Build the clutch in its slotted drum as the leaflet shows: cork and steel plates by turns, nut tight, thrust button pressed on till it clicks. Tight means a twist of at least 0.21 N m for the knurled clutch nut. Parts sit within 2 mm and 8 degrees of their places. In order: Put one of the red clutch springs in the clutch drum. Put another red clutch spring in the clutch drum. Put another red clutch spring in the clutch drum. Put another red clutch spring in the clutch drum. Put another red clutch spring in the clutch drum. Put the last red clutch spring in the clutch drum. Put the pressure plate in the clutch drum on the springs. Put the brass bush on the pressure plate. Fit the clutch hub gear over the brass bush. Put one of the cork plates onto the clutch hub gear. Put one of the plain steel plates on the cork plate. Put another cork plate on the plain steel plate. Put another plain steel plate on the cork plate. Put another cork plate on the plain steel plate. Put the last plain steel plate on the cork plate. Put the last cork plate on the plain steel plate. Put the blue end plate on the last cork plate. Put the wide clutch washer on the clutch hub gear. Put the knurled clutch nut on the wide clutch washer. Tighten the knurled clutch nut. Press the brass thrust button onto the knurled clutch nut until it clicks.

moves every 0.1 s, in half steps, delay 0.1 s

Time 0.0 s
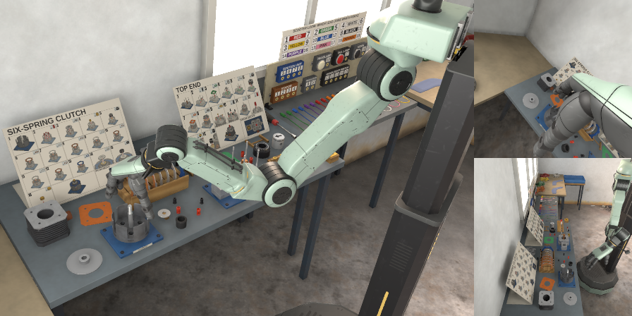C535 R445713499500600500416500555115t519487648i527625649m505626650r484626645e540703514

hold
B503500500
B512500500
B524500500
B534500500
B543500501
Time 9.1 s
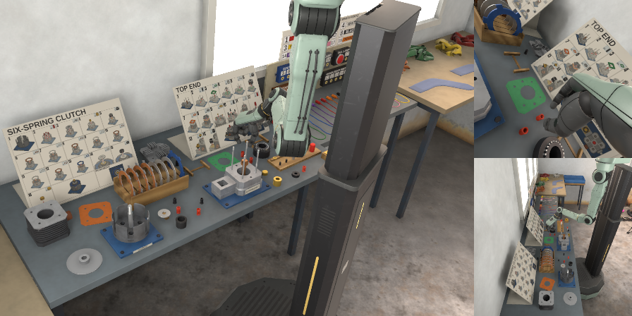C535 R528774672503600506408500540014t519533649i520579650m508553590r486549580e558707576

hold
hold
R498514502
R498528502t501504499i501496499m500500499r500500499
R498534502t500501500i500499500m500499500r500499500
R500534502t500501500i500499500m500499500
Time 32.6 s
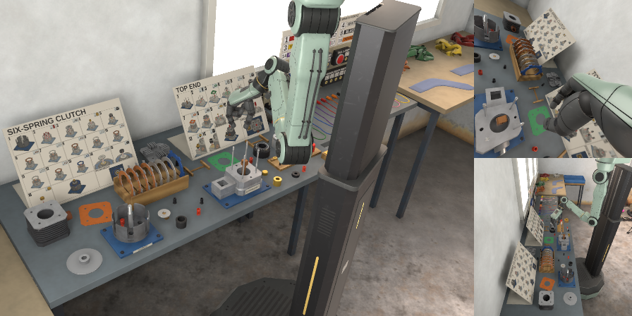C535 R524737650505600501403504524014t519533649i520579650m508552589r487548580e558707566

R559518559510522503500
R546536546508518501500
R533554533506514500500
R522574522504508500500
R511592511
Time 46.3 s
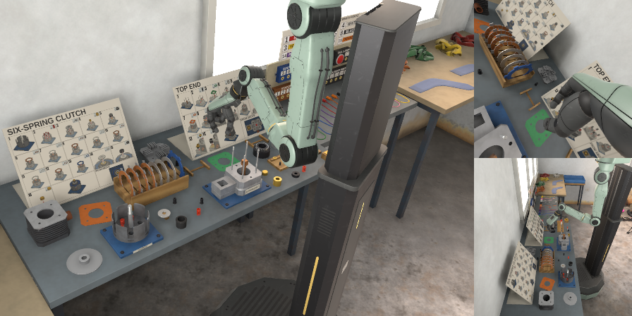C535 R509744647513599499411512544013t520533648i520580650m508552589r487548580e562706562

R595500512506504500500
R589500509508504501500
R583500505510504503500
R581500503510504503500
R581500505510504501500
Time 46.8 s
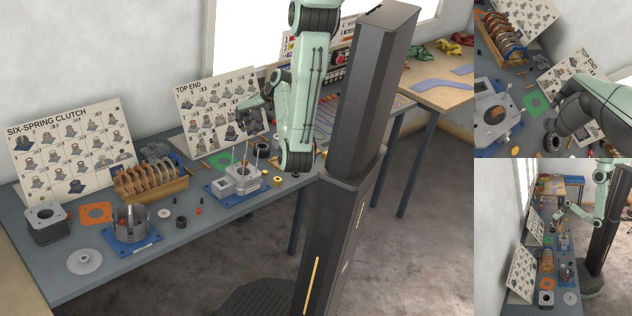C535 R532744649509599506412506548013t520533648i520580650m508552589r487548580e559705553

R581500505510504501500
R581500503508502501500
R583500503506502500500
R589500505504504500500
R597500504
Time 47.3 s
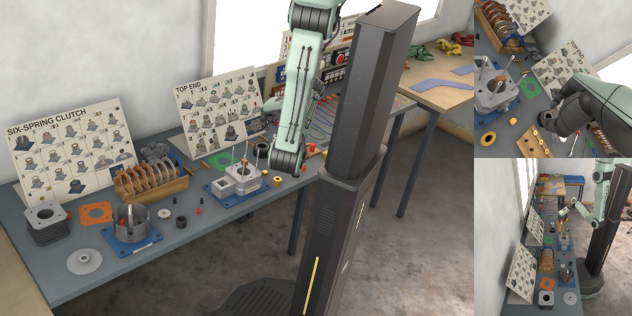C535 R557744651506599515414498551013t520533648i520580650m508552589r487548580e551705554

R601502504498504498500
R603502504498506496500
R596510502
R580526501496504496500
R560548501
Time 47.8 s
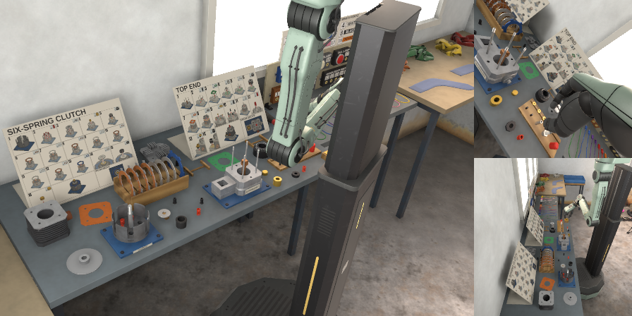C535 R583746652507599514416498554013t520533648i520580650m508552589r487548580e554707567

R536572501
R518586503
R506592502
R500584500
R498564498
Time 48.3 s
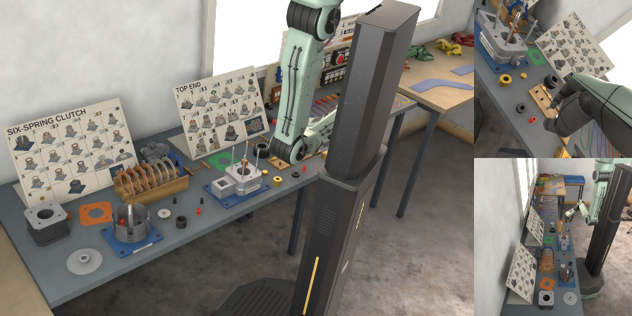C535 R589769652508599513416499555013t520533648i520580650m508552589r487548580e555707569

R498540498
hold
hold
R500500500
hold
R500506502t500502500i500497500
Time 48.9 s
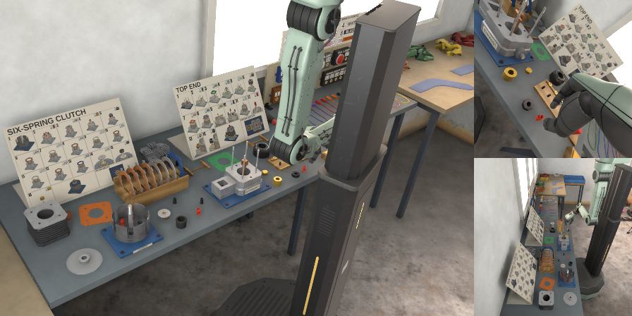C535 R589774652508599513416500555013t520533648i520580650m508552589r487548580e555707569

R500518504t500503499i500496499m500500499r500500499
R502530504t500501500i500499500m499500500r500500501
R502534502i500499500r500500501
R500532502t500503500i500496500m500500499r500500499
R500528500t500499500i500500501m500500501r500501500
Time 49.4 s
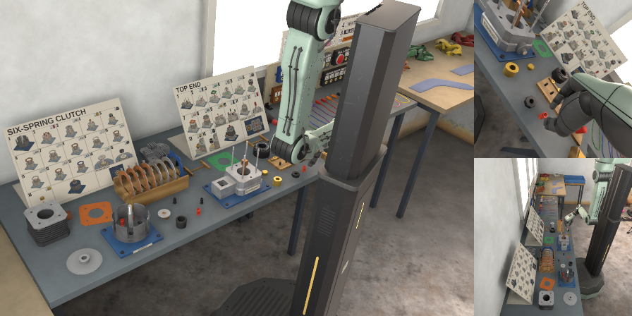C535 R589781652508599513416500555011t520535648i521577650m508552589r487548580e557707570

R500520500t500500501i500499500
R500510500t500499501i500502500m500500501r500500501
hold
Rt500501500
Rt500504500i500497500
Rt500506500i500496500
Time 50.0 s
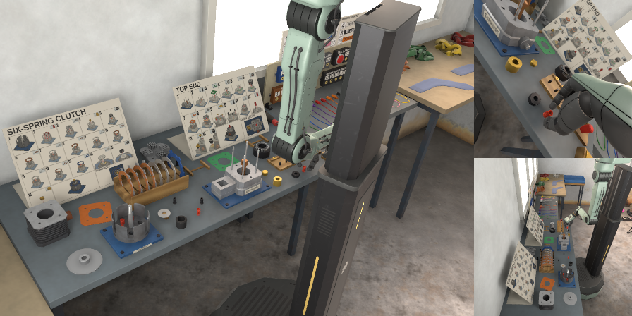C535 R589785653508599513416500555010t520535649i521577650m508552590r487548580e557707571

Rt500506500i500495500
Rt500506500i501495500
Rt500505500i501495500
Rt500502499i500498499
Rt500505498i500495498m500500498r500500498
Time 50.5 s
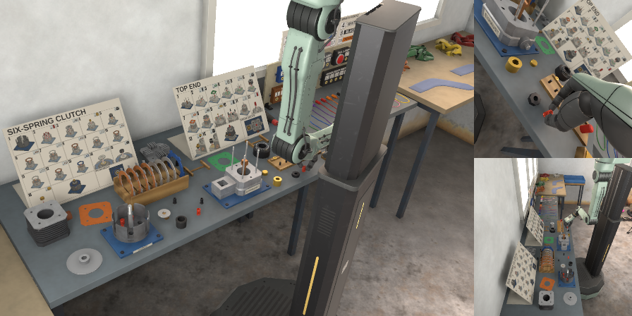C535 R589784653508599513416500555001t520542650i522571651m508552590r487548580e557707571

Rt501509497i501492497m500499496r500500496
Rt501511496i502491497
Ri502490497m500500496r500500496
Rt501510497m500500496r500500497
Rm500500496r500500497
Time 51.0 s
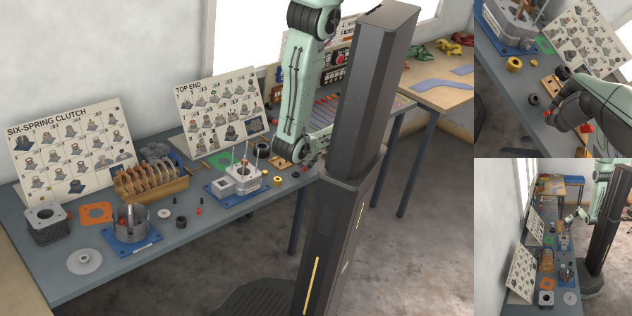C535 R589785653508599513416500555000t520543648i522571650m508552585r487549575e557707571

Rm500500496r500500497
R500490500
R500468500m500500496r500501497
R500444500502500500500
R500422500504500498500m500500497r500501497
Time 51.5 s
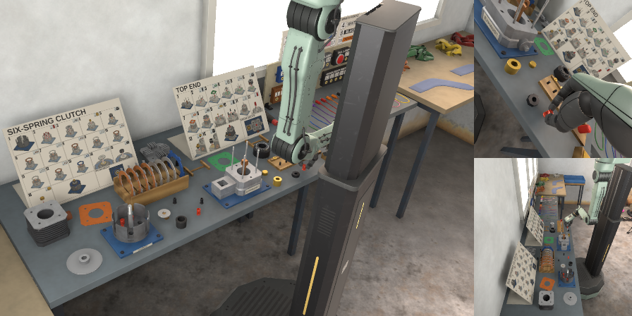C535 R589780653508599513416500555000t520543648i522571650m508552579r487549571e556707569

R498408498504500498500
R498402498504500500500m500501498r500501498
R500400500504500500500
R500398500504500500500
R498398498504500500500m500501499r500501499
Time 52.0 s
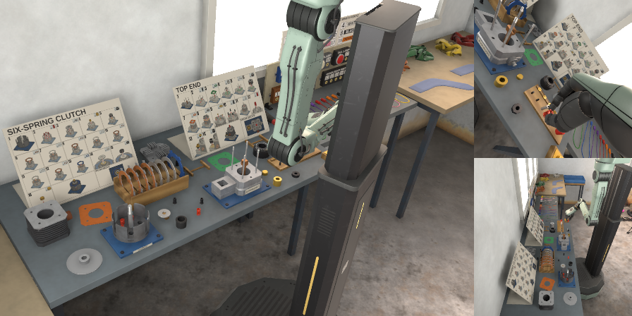C535 R589753653511598518416499555000t520543648i522571650m508553576r487550568e554707567

R496402498502502498500
R488410497
R476424496498506500500
R461438495496510498500
R447454492492512499500
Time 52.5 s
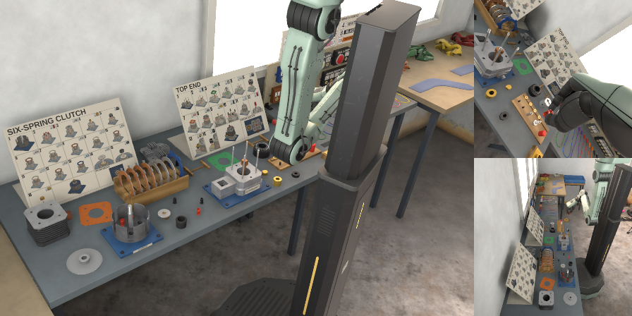C535 R585728652513597518419500558000t520543648i522571650m508554576r487551567e554707567

R435468489488514499500
R425484488486518499500
R423494488486518501500
R427502486486518501500
R431506488488518501500
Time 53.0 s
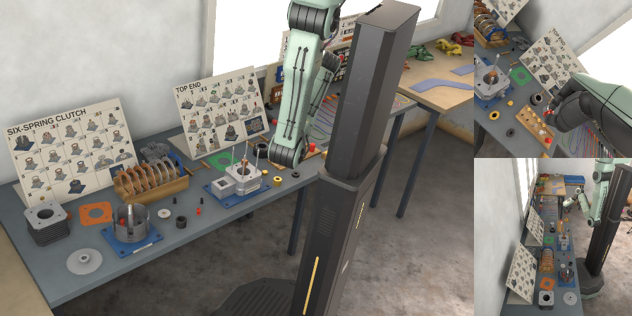C535 R566722648517599504429510570000t520543648i522571650m508554576r487551567e553706559

R431508488490516501500
R433506487492516499500
R437506485494516498500
R439506487494514498500
R441506487496514498500
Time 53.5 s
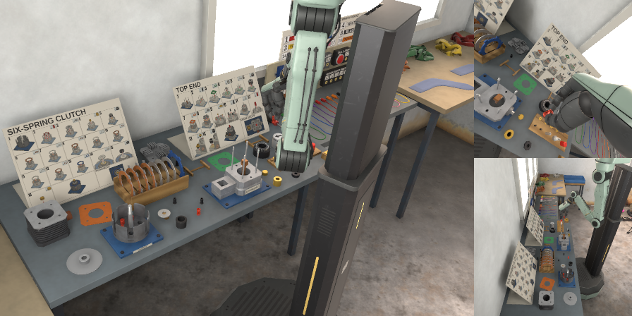C535 R547724644519598491442518579000t520543648i522571650m508554576r487551567e558705553

R441506485498514498500
R441506485500514496500t502509497
R443506485500514496500
R445506484502514496500
R445506484502514496500
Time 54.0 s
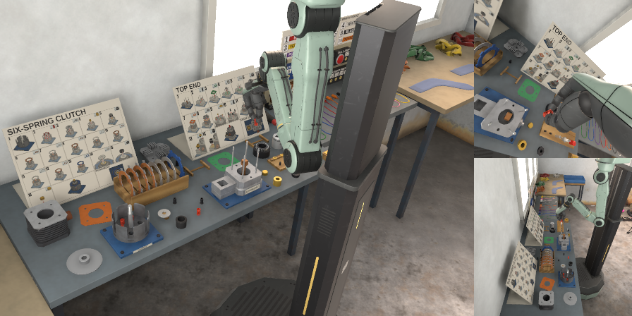C535 R533726640521597487453522585000t520543648i522571650m508554576r487551567e565705553

R445506484502514496500
R442506481502516498500
R438506479504516498500
R436508477504516498500
R434508473504520502500
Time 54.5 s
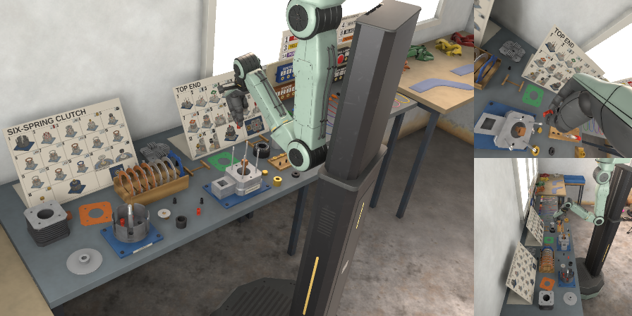C535 R515728634524596487469521593000t521543648i522571650m508554576r487551567e568706562

R429510470507522507500
R427510466509524509500
R423510460513526515500
R420510454514528519500
R420512448512530523500
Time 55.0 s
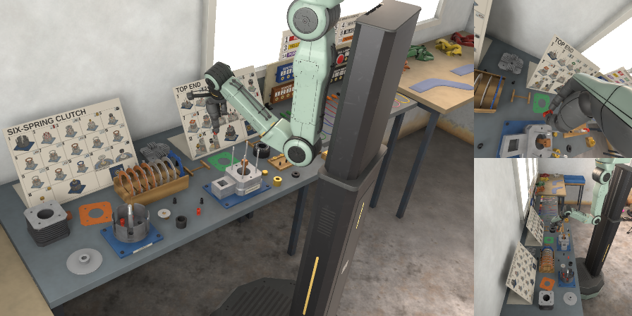C535 R494731624513599492490509599000t521543648i522571650m508554576r487551567e565707569

R419512444510532525500
R423514440506532528500
R427514436501532532500
R432516433493532535500
R436516429489532535500
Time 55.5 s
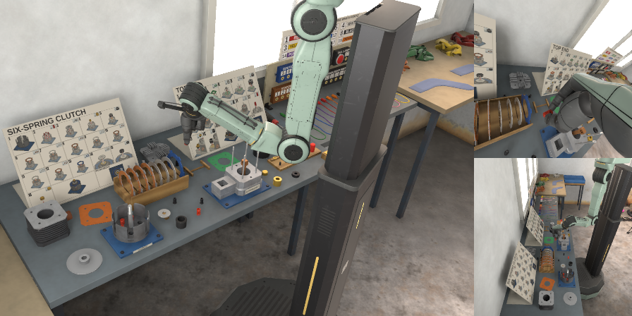C535 R471734608486599500520503598000t521543648i522571650m508554576r487551567e557707572

R442516424484532531500
R443516420480532530500
R447516418476530528500
R453516416472528524500
R459516413468528521500
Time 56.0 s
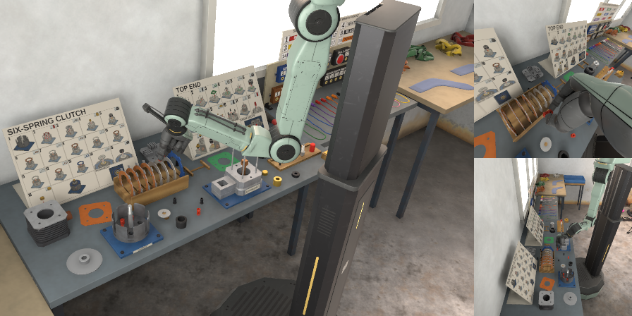C535 R454739586457590494544527585000t521543648i522571650m508554576r487551567e549706570

R461516411465526515500
R462516409467526509500
R464516407466526503500
R468514404465526495500
R470514408467524489500
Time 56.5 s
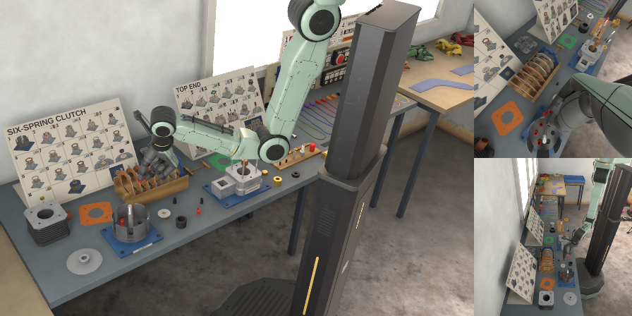C535 R443743559445582482561553559000t521543648i522571650m508554576r487551567e536704566

R471520414471522484500
R476530428478520480500
R484542455490512475500
R489550483498504470500
R492550495502502470500
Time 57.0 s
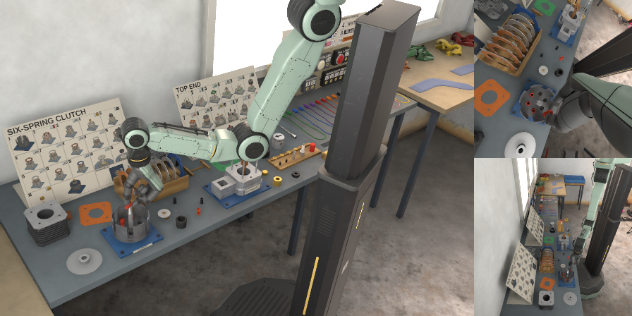C535 R437752540458588478579548538000t521543648i522571650m508554576r487551567e519698560

R494546498504502472500
R496544500506500473500
R496540500506500477500
R496534498504500480500
R496530498505500482500
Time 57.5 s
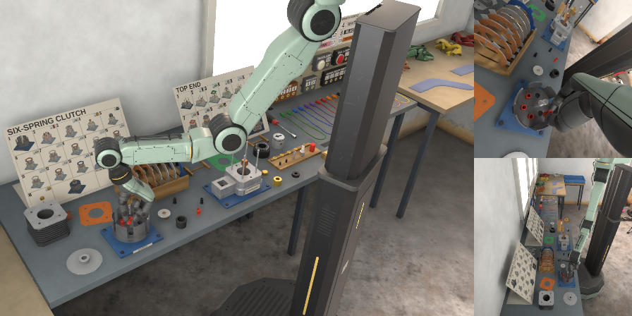C535 R437765540481597483589524539000t521543648i522571650m508554576r487551567e502689556

R498526500505500484500
R498522500503500488500
R498518500503500490500
R500510500502500494500
R500502500
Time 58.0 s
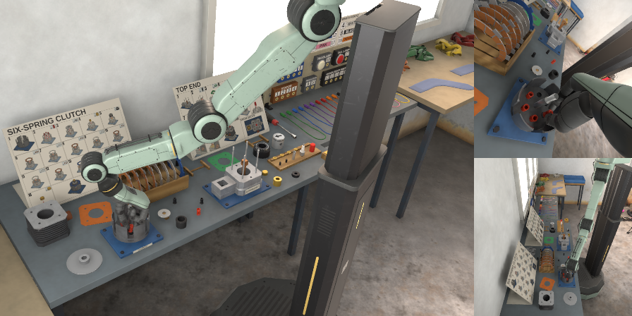C535 R437772540494599486591511539000t521543648i522571650m508554576r487551567e491679553

hold
hold
R500502500
R498506500
R498506500
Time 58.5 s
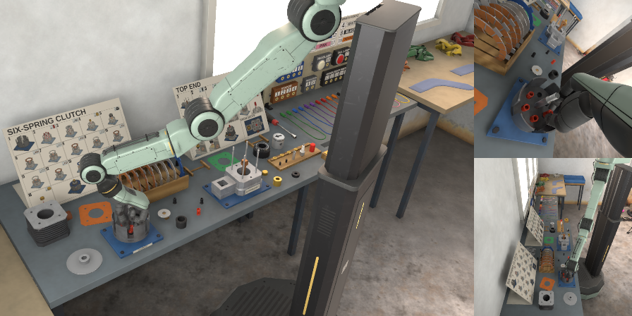C535 R437773540494599486591511539000t521543648i522571650m508554576r487551567e489678552

R500504500
R502504502
R502504502
R502504500
R500504500
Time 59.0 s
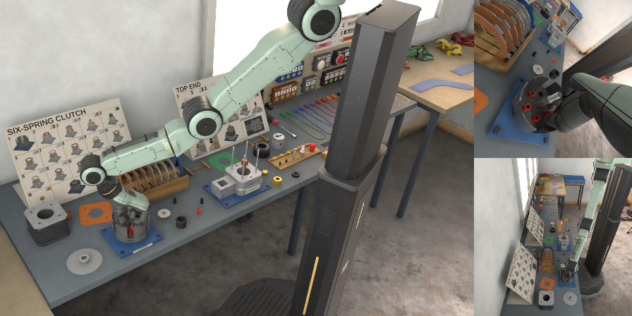C535 R437774540494599486591511539000t521543648i522571650m508554575r487551567e489677552

hold
R500504500
hold
hold
R502496498500500500500
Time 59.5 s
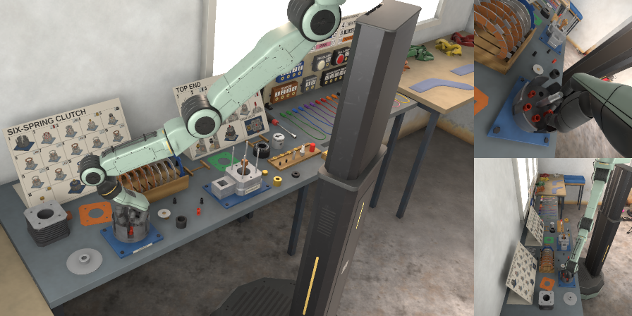C535 R437774540495599486591511539000t521543648i522571650m508553575r487551567e488676552

R502490498
R500490500
hold
hold
hold
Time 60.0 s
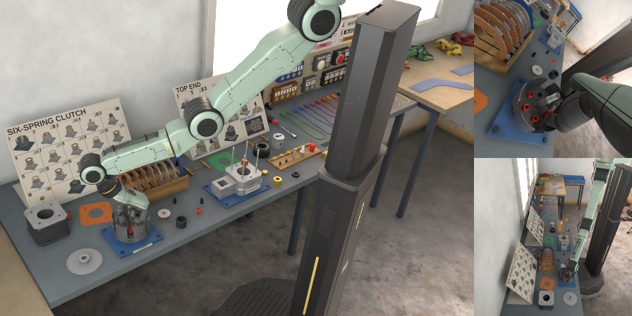C535 R437773540495599486591511539000t521543648i522571650m508554575r487551567e489678552

hold
R500498498
hold
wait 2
R500502502
R500504502
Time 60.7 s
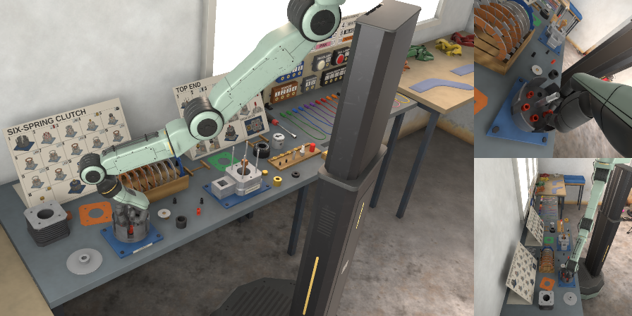C535 R437773540495599486591511539000t521543648i522571650m508554575r487551567e489678552

R500504500
R500504500
R502504500
R502504500
R502506500t502508498i501489496
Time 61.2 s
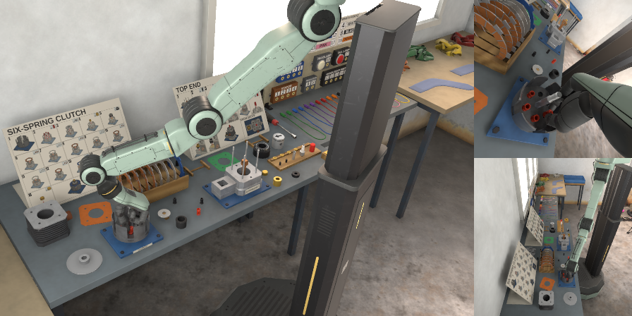C535 R437774540495599486591510539000t521543648i522571650m508554575r487551567e488677552

R500506500
hold
hold
R500498500t500510497i501491497
R500490500
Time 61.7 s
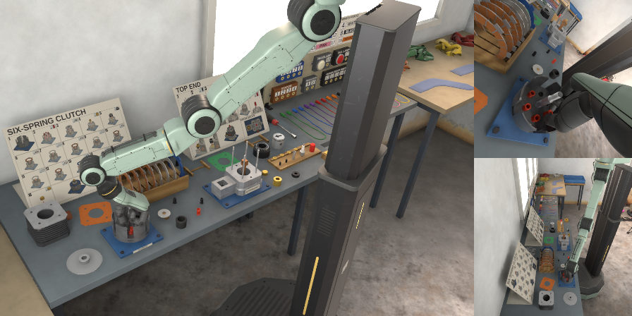C535 R437774540495599486591510539001t522542649i522570649m508553575r487551567e488676552

hold
hold
hold
hold
R500498500498498498500
R500496500
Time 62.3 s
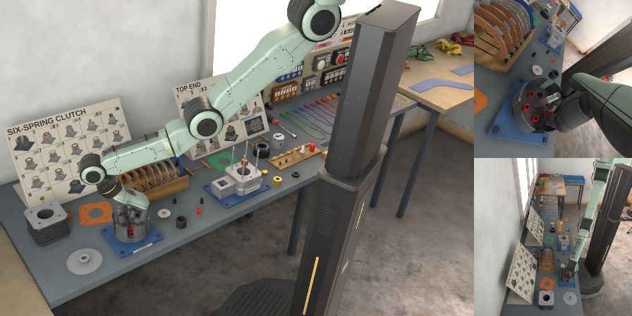C535 R437773540495599486591510539001t522542649i522570649m508554575r487551567e489677552

R500496502496500498500
R500496502t499509497
hold
R498500498498500500500
hold
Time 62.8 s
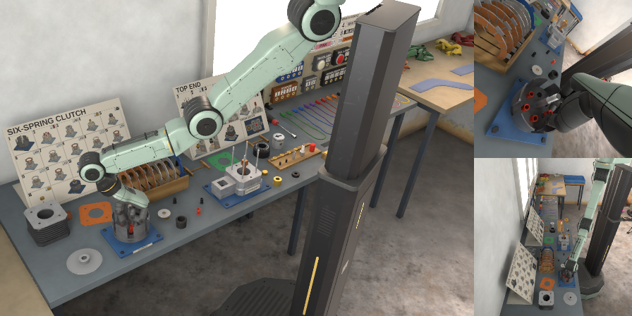C535 R437772540496599483591510540001t521542648i522570649m508554575r487551567e489677553

R500500500
hold
R500504500
R496506500
R498506500
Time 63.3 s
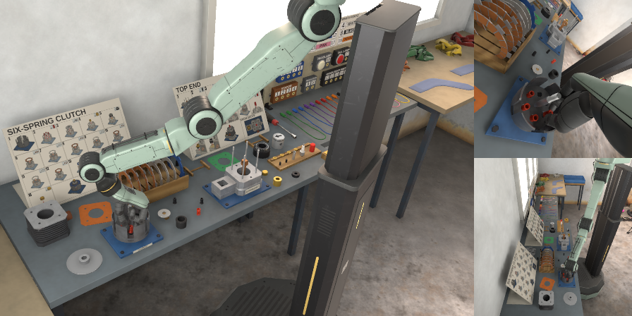C535 R436773540496598483591511539001t521542648i522570649m508554575r487551567e487676553

R500506500
hold
R502502502
R502504502
R500506500
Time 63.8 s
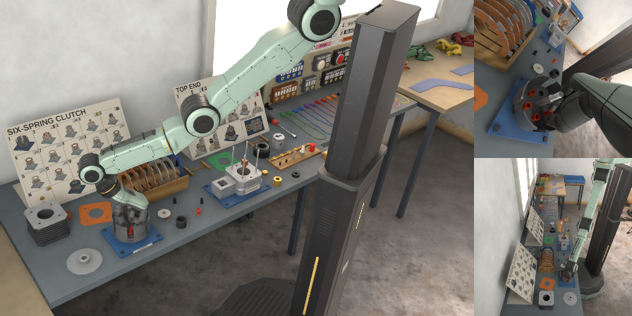C535 R437774540496598483591511539001t521542648i522570649m508554575r487551567e487676553

hold
hold
hold
Rt500505499i501495499
Rt500501500i500499500
